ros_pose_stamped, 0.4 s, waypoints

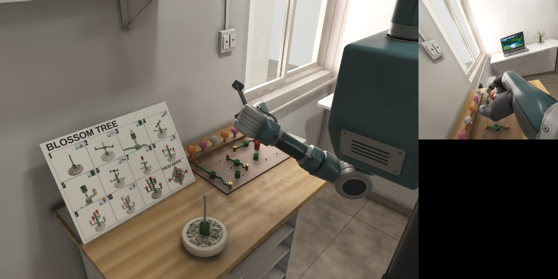R 502 -144 247, 81 -26 -52, -23 -96 13, 21, tips 15 22 124, 15 72 126, 6 44 74, -11 40 66, -21 39 60. Camera -97 619 703, 61 -61 -50, -70 -71 1
pose: {position: {x: 0.5019, y: -0.1442, z: 0.2466}, orientation: {x: 0.870, y: -0.072, z: 0.474, w: 0.112}}
gripper: {position: 0.0206}
thumb: {thumb_x: 0.0150, thumb_y: 0.0221, thumb_z: 0.1243}
index: {index_x: 0.0153, index_y: 0.0719, index_z: 0.1257}
middle: {middle_x: 0.0059, middle_y: 0.0436, middle_z: 0.0742}
ring: {ring_x: -0.0105, ring_y: 0.0402, ring_z: 0.0665}
little: {little_x: -0.0211, little_y: 0.0391, little_z: 0.0600}

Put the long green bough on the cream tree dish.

pose: {position: {x: 0.5284, y: -0.0679, z: 0.0989}, orientation: {x: 0.926, y: 0.090, z: 0.367, w: -0.015}}
gripper: {position: 0.0204}
thumb: {thumb_x: 0.0151, thumb_y: 0.0227, thumb_z: 0.1239}
index: {index_x: 0.0151, index_y: 0.0721, index_z: 0.1257}
middle: {middle_x: 0.0061, middle_y: 0.0436, middle_z: 0.0744}
ring: {ring_x: -0.0095, ring_y: 0.0402, ring_z: 0.0665}
little: {little_x: -0.0211, little_y: 0.0391, little_z: 0.0595}
